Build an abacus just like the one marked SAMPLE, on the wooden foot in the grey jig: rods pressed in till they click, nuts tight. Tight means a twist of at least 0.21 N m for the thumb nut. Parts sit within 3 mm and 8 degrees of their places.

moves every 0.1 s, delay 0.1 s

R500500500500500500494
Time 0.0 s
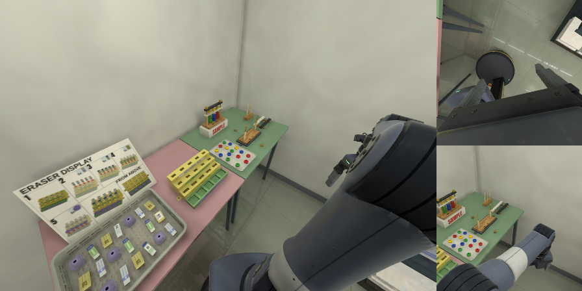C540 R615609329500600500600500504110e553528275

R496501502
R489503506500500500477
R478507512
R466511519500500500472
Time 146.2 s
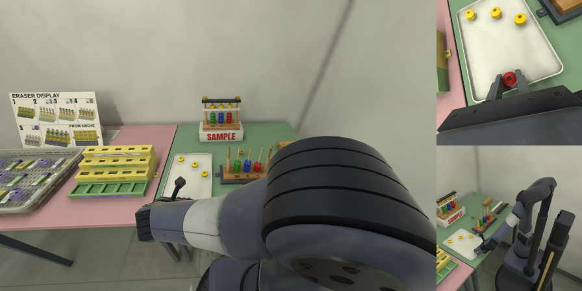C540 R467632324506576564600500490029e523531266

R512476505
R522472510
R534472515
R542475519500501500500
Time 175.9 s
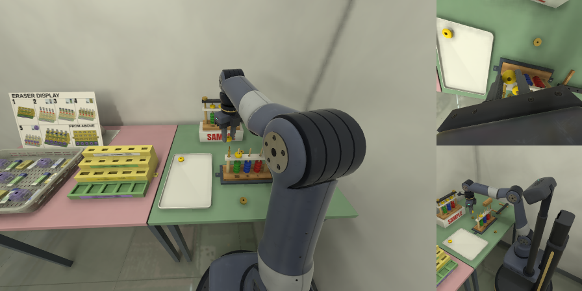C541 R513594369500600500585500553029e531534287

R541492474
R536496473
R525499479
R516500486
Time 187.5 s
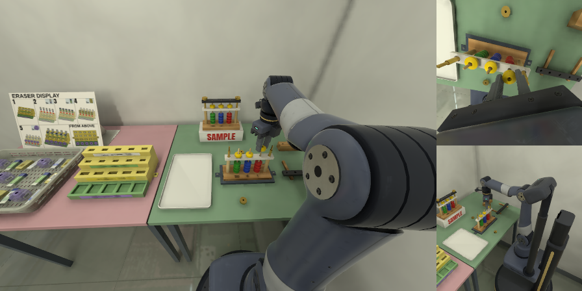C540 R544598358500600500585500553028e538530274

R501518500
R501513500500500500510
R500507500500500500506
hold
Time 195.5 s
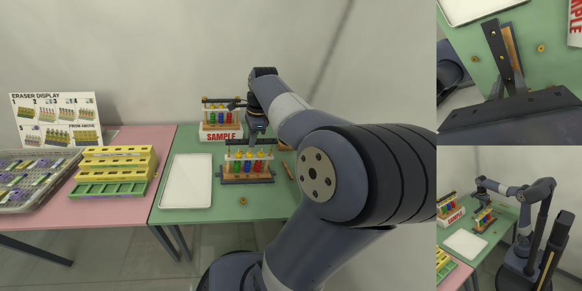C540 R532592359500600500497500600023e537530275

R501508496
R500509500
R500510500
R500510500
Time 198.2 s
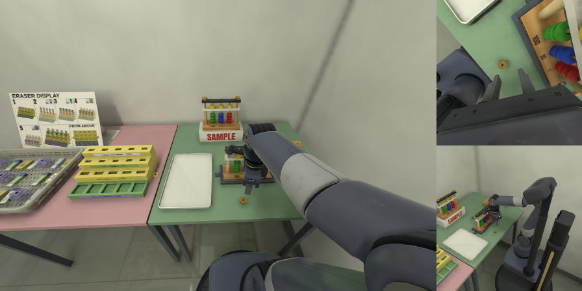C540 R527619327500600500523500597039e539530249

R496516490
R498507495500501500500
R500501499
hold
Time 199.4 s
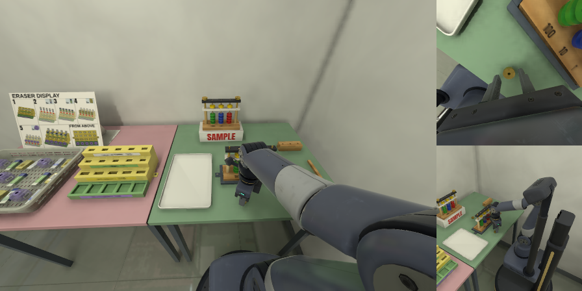C540 R525631324500600500547500588039e539530251

R500510500
R501505500
hold
R500500500
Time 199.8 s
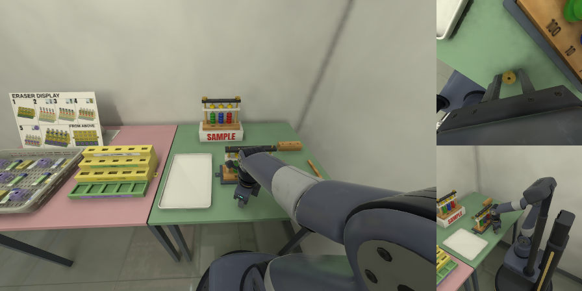C540 R525635324500600500549500587039e539530254

R500500500500500500475
hold
hold
hold
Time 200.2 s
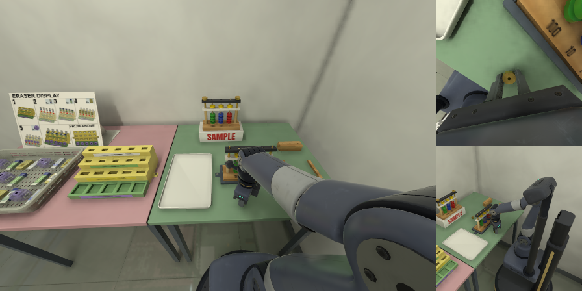C540 R525635324500600500549500587028e539530255

hold
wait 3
R500492500
R500483500
R496469503500497500500
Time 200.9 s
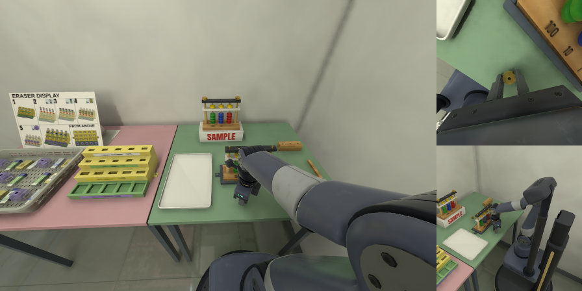C540 R525632324500600500549500587026e539530254

R491458507500495500500
R487452511500493500500
R485449514499491500500
R483451518499489500500
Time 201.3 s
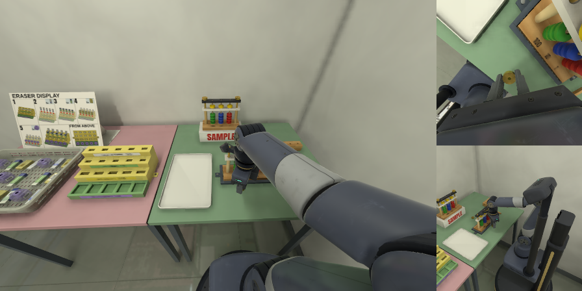C540 R520614328500600501541499591026e541530249

R483454523500489501500
R484460531500489501500
R485467539500489500500
R486477545500490500500
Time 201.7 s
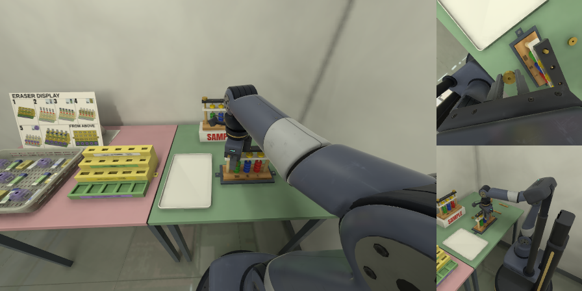C540 R513595339500600500526500597026e539529256

R488484546500491500500
R492491536500493500500
R496495523501495500500
R499498510
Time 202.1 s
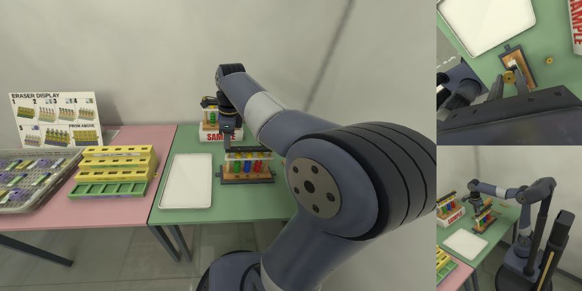C541 R508589353500600499514501599026e533530272

R500499503
hold
hold
R505503499
R510506498
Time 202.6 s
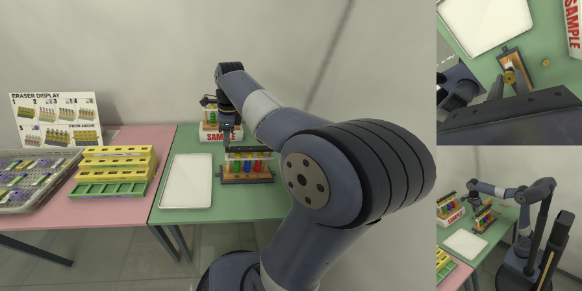C540 R508588357500600500513500599026e533531276

R508508498
R504509499
R502508500
R501507500
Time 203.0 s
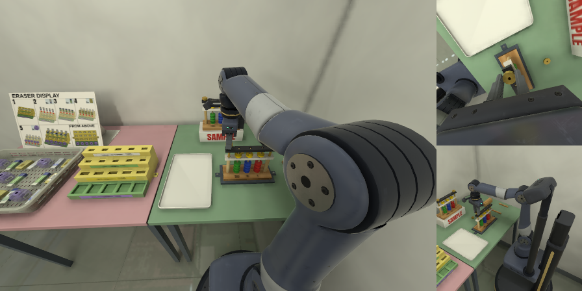C540 R511592357500600501513500599026e533531275

hold
R500501500
hold
hold
R500501501500523500500
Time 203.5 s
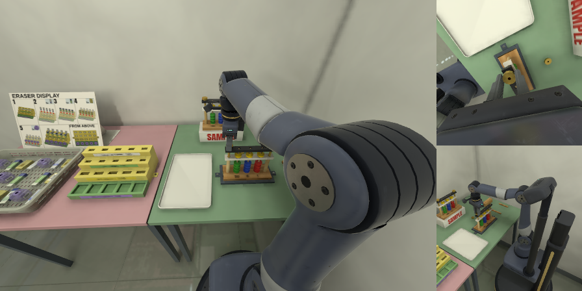C540 R511593357500600500513500599026e534531275

R500501501500545500500
R500501501500553500500
R500501501500555500500
R500501501500556501500
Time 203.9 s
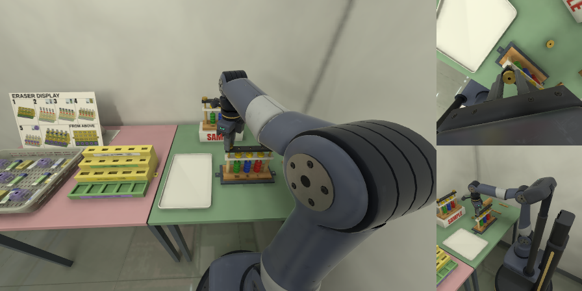C540 R511593357500600500561500579026e533531275

R500501501500555501500
R500501501500555500500
R500501501500556501500
R500501501500555501500
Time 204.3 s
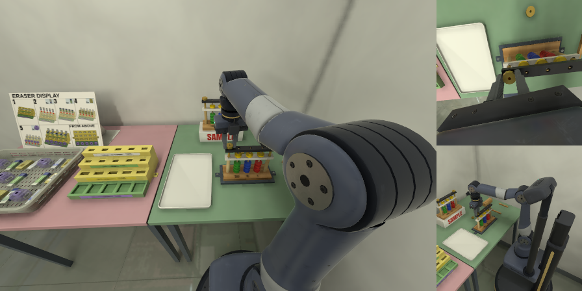C540 R511593357500600500600500509026e533531276

R500501501500555501500
R500502500500555501500
R500502500500555501500
R500502501500555501500
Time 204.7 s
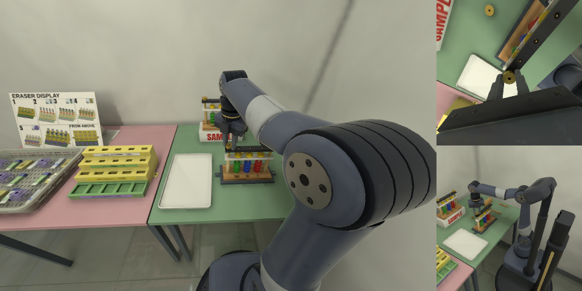C540 R512593357500600500581500441026e533531276

R500501501500555500500
R500502501500555500500
R500502500500555500500
R500502500500556500500
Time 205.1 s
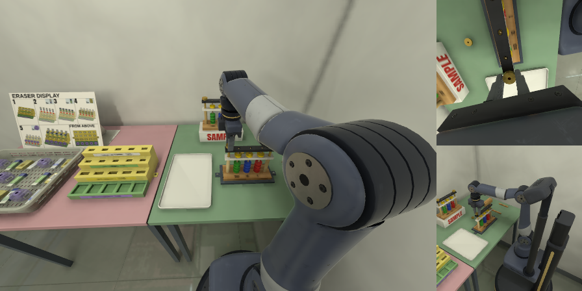C540 R512593357500600500503500400026e533531276

R500502500500556500500
R500502500500555500500
R500502500500551500510
R500502500500533500507
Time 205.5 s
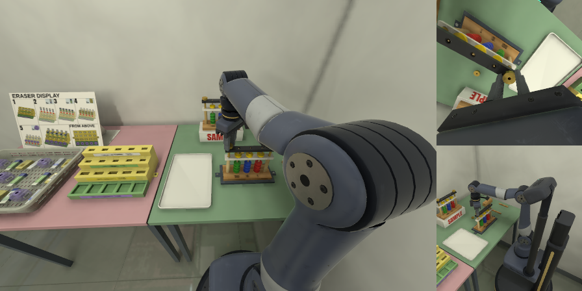C540 R512593357500600500429500430026e533531275

hold
hold
R501499500
hold
hold
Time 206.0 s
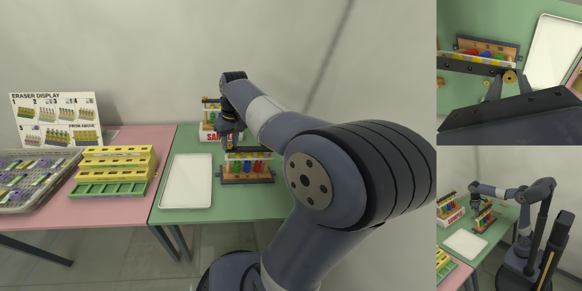C540 R512594357500600500412500453033e534531275

hold
R501500500501477501500
R501500500501454501500
R501499499500445500500
R500499499500445500500
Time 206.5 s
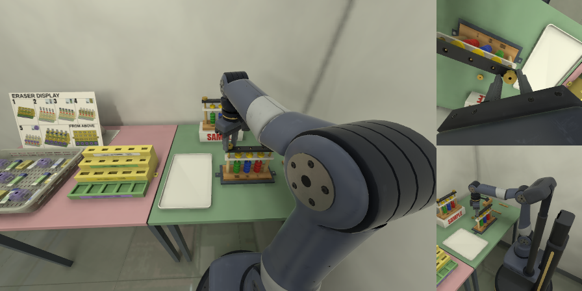C540 R512594357499600500433500426033e534531275

R500500500500445500500
R501500500501445500500
R501500500501444500500
R501499500500445500500
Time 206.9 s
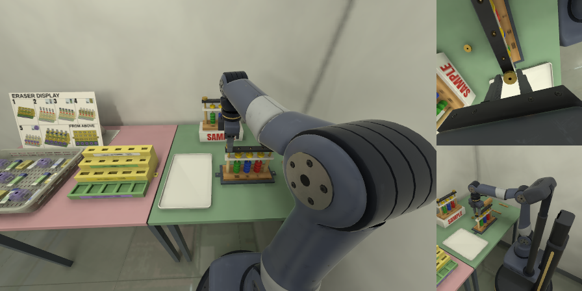C540 R512594357500600500509500400033e534531275

R500500500500445500500
R500500500500444500500
R500499499500444500500
R500499499500444500500
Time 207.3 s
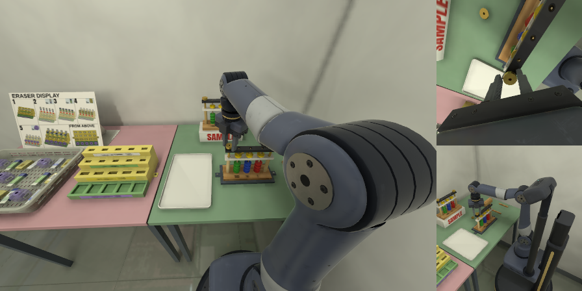C540 R512594357500600500580500439033e534531275

R500500500500446500500
R501500500500445500500
R501500500500445500500
R500499499501444500500
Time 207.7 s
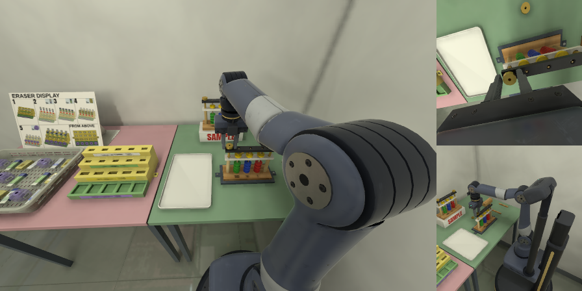C540 R511594357500600500598500518033e533531276

R500499499501444500500
R501499499500444500500
R501500500500445500500
R500500500500445500500
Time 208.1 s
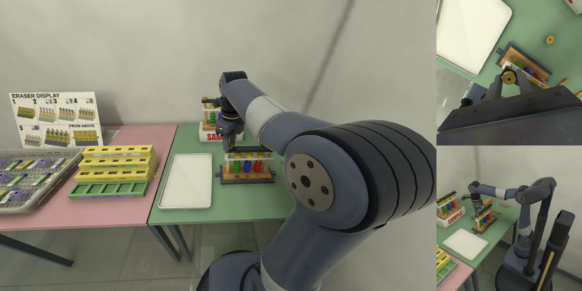C540 R511594357500600500552500585033e534531275

R501500499500445500500
R501500499500444500500
R501499499500444500500
R500499499500444500500
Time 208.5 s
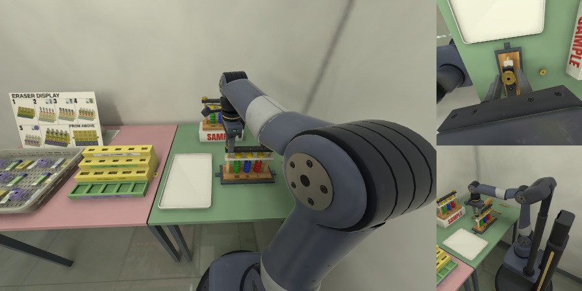C540 R511594357500600500472500596033e534531275

R501500500501445501500
R501500500501445501500
R501499499500444500500
R501499499500448500500
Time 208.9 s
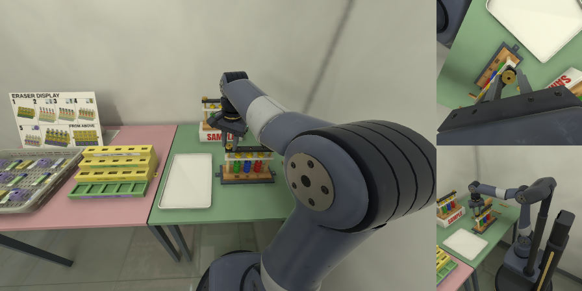C540 R512594357499600500410499544033e534531275

R501500500500467500500
R501500500501488500500
hold
R500499499500500500481
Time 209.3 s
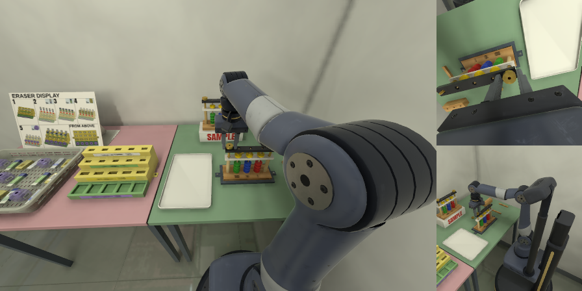C540 R512594357500600500400500495033e534531275

hold
R501500500
R501500500
hold
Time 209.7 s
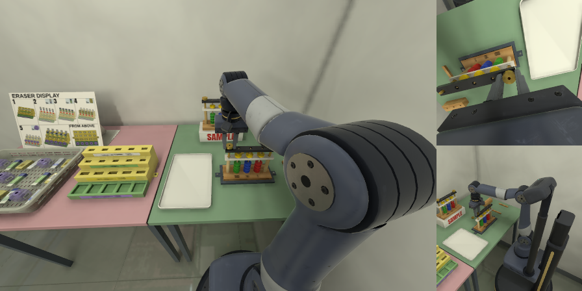C540 R511594357500600500400500495026e534531275

hold
R501500500500524500500
R501500500500547500500
R500500500500554500500
R500500500500555500500
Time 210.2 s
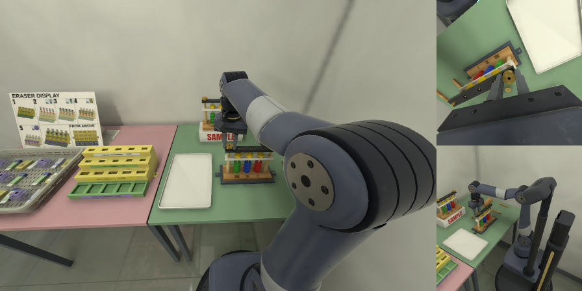C540 R512594357500600500404500529026e534531275

R500500500500556500500
R500500500500555500500
R500500500500555500500
R500500500500556500500
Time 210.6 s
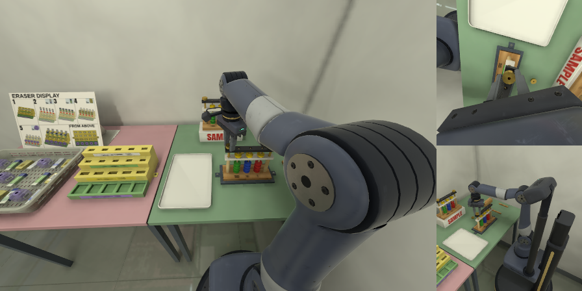C540 R512594357500600500457500590026e534531275

R500500500500556501500
R500500501500555501500
R500500501500556500500
R500500501500556500500
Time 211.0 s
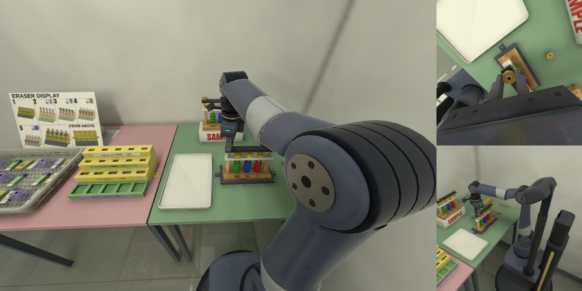C540 R512594357500600500528500596026e534531275

R500501500500556501500
R500501500500555501500
R500501501500555500500
R501501501500555500500
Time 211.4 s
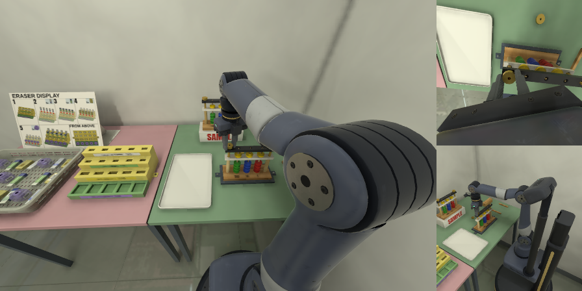C540 R511594357500600500594500534026e534531275

R501501500500556501500
R501501500500555501500
R501501501500556501500
R501501501500556500500
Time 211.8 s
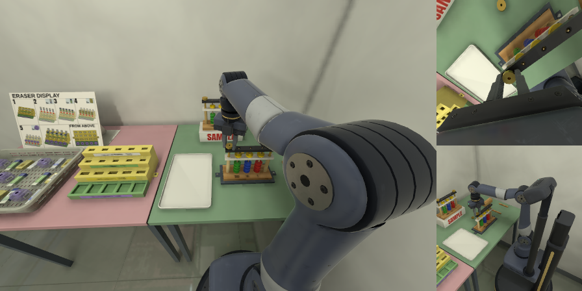C540 R511594357500600500589500454026e534531275

R501501500500555500500
R502501500500555500500
R502501500500556500500
R502501500500556500500
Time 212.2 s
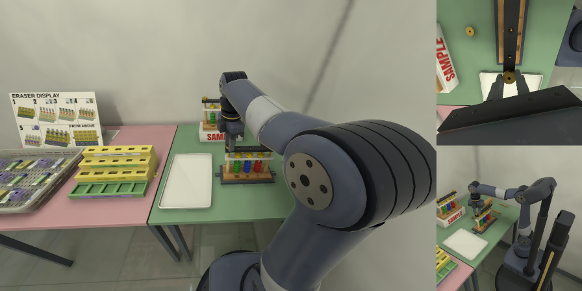C540 R511594357500600500525500403026e534531275

R502501500500556500500
R502501500500556500500
R501501500500555500500
R501501500500551500510
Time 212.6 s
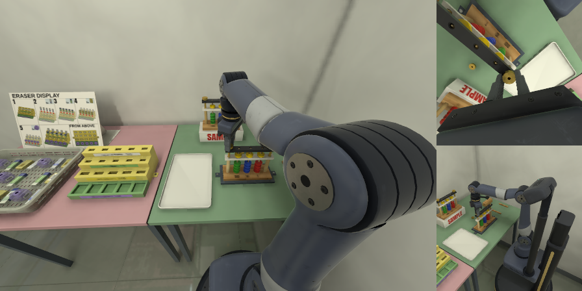C540 R511594357500600500445500417026e534531275

R501501500500533500507
hold
R501499499
hold
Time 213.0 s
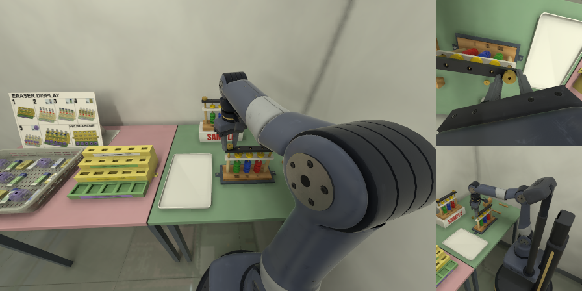C540 R511594357500600500412500453033e534531275

hold
hold
R501500500500477501500
R501500500500454500500
R501500500500446500500
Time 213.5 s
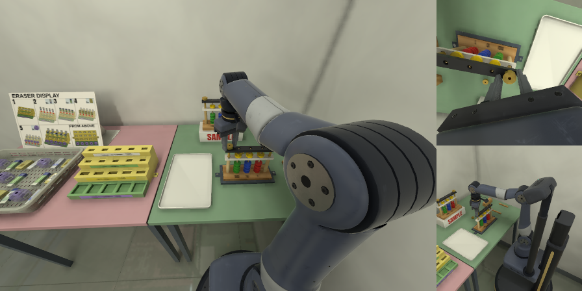C540 R512594357500600500419500441033e534531275

R500499500500444500500
R500499500500445500500
R500499499500445500500
R501500499500445500500
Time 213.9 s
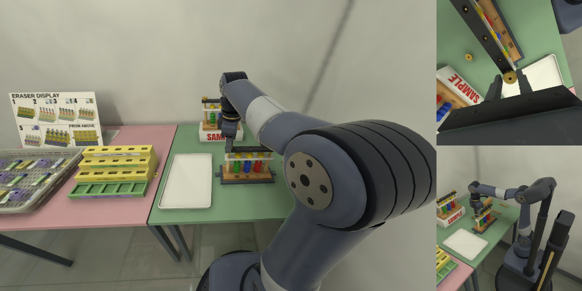C540 R512594357500600500488500401033e534531275

R501500500500444501500
R500499500500444501500
R500499500501445500500
R501500500501445500500
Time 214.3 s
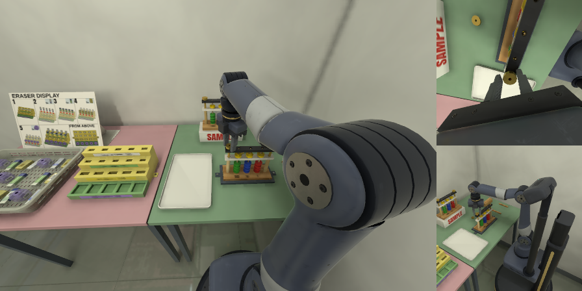C540 R511594357499600500565500424033e534531275

R501500499500444500500
R500500499500444500500
R500499499500445500500
R501499500500444500500
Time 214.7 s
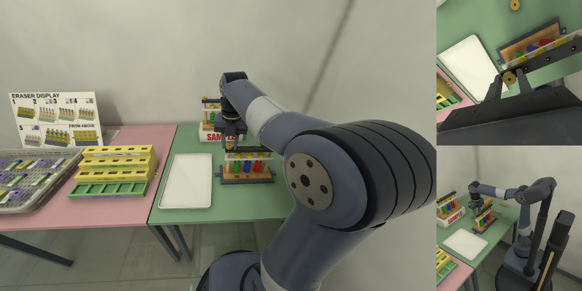C540 R511594357500600500600500497033e534531275

R501499500500445500500
R501500500501445500500
R500500499501444500500
R500499499500445500500
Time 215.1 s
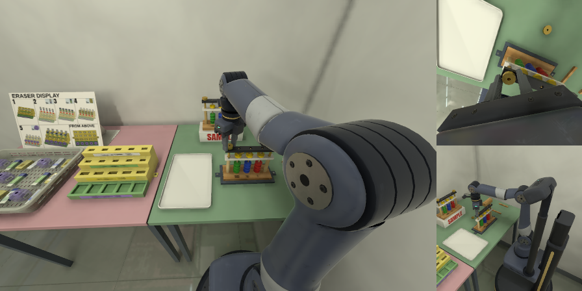C540 R511594357500600500569500573033e534531275

R501499499500444500500
R501500500500445500500
R501500500500444500500
R501499499500445500500
